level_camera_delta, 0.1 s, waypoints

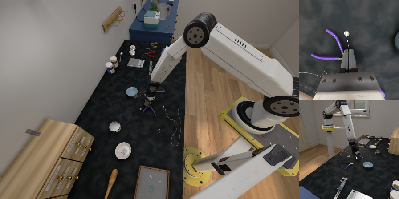R -22 657 410, -27 94 -20, -61 0 79, 1. Camera 1435, 0 83 56, 100 0 0

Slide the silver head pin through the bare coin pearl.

R504502497501507500499
